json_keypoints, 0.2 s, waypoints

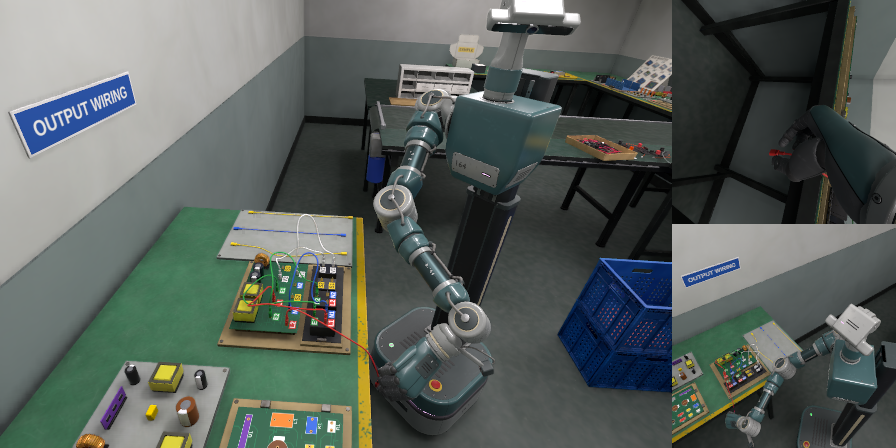R 549 186 737, 21 -64 -74, 91 40 -8, 6, tips 15 32 124, 16 62 125, 6 43 74, -10 40 66, -21 39 59. Base. Camera 942 457 1425, -55 -64 -54, -78 62 5
{"arm": {"points": [523.1, 263.0, 825.1, 536.8, 180.7, 737.9, 560.5, 191.0, 735.7], "thumb": [15.1, 31.6, 124.5], "index": [15.6, 61.7, 124.9], "middle": [6.3, 43.5, 74.4], "ring": [-9.7, 40.3, 66.1], "little": [-21.5, 39.0, 59.4]}, "base": [0.0, 0.0, 0.000]}

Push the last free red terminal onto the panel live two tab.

{"arm": {"points": [523.1, 259.7, 823.0, 537.2, 177.5, 735.6, 560.9, 188.0, 733.5], "thumb": [15.0, 32.3, 124.0], "index": [15.5, 62.2, 125.0], "middle": [6.4, 43.2, 74.5], "ring": [-9.8, 40.4, 66.9], "little": [-21.2, 39.1, 60.2]}, "base": [0.0, -0.1, 0.000]}
